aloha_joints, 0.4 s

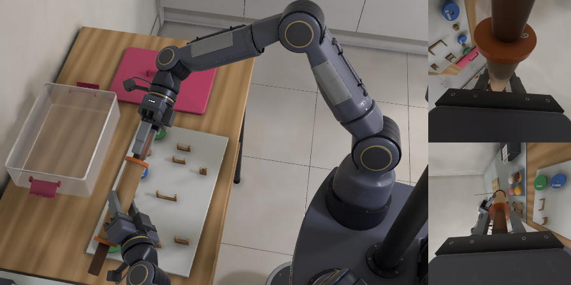R joints -3 42 0 77 54 66 158, 573 0 273, 5 93 -37, 2 -37 -93, 44. L joints 56 57 68 107 35 9 15, 579 110 228, 62 -77 -19, 58 28 77, 43. Torso joints 504. Base. Camera 202 624 1303, 17 -55 -81, -95 -30 0
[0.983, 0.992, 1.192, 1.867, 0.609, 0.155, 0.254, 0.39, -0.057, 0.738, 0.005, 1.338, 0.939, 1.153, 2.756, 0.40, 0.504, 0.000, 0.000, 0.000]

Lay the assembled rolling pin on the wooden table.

[0.985, 0.991, 1.191, 1.866, 0.609, 0.159, 0.255, 0.30, -0.052, 0.738, 0.004, 1.332, 0.935, 1.164, 2.758, 0.40, 0.504, 0.000, 0.000, 0.000]
